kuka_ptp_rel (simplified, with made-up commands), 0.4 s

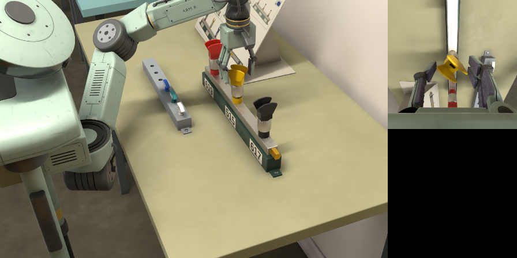R joints -65 121 71 83 -121 -110 -118, 687 127 173, 0 0 -100, -100 2 0, 70. Torso joints 615. Base. Camera 170 -997 921, 25 75 -61, 94 -35 -5

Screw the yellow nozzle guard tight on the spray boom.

PTP_REL {A1 -0.74, A2 1.81, A3 1.70, A4 0.06, A5 -1.77, A6 1.61, A7 -34.43}
GRIP(50.6)
